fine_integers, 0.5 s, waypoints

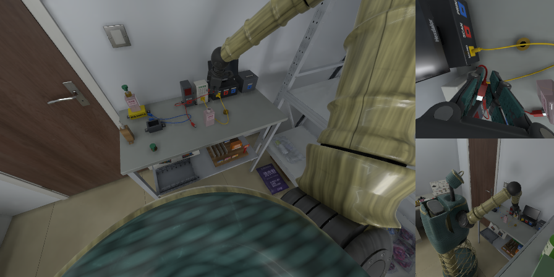R 803 -312 139, 39 -5 -92, -82 44 -37, 16. Base. Head -20 52. Camera 120 -26 614, 58 -21 -79, -34 -94 0
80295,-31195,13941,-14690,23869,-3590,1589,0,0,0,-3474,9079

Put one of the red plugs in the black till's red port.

79669,-40620,11059,-5671,29699,-879,875,-2,0,1,-3467,9065
